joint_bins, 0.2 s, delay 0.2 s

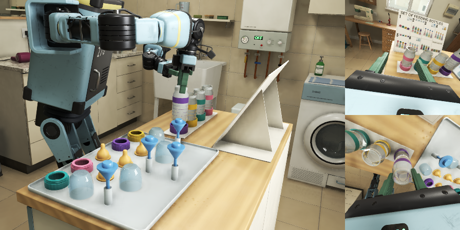R joints 103 45 -89 103 95 -97 44, 441 -226 171, -10 -3 -99, 25 -97 1, 46. L joints 99 48 -125 138 -28 -69 -70, 436 117 162, 89 -42 -18, -43 -90 -1, 74. Torso joints 498. Base. Camera 509 -1300 416, -8 95 -31, 99 10 5

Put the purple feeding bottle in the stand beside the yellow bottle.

124 130 128 127 128 132 125 84 128 128 128 128 128 128 128 172 128 128 128 128
